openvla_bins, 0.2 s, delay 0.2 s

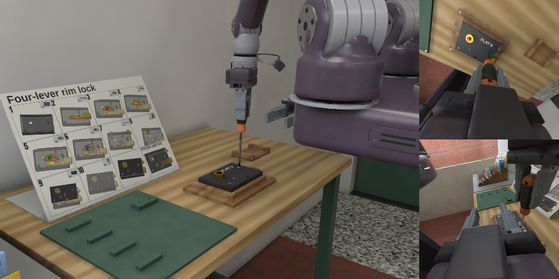R 175 -52 1032, -73 29 -62, -68 -25 69, 50. L 87 -69 1074, -3 96 28, 33 -25 91, 32. Base. Camera 424, 1 -96 -29

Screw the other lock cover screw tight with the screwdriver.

128 128 128 128 128 128 136 128 128 127 126 211 152 59 128 128 128
